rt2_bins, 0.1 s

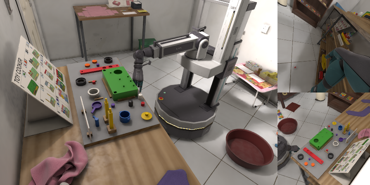R 593 -18 652, 1 -1 -100, 56 83 0, 65, tips 15 -10 122, 16 103 119, 6 37 87, -9 32 78, -18 32 70. Base. Camera 1295 869 1473, -49 -62 -61, -81 59 4

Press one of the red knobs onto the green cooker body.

0 128 128 121 128 128 128 77 128 128 128 128 128 128 128 128 128 128 128 128 128 128 128 128 128 128
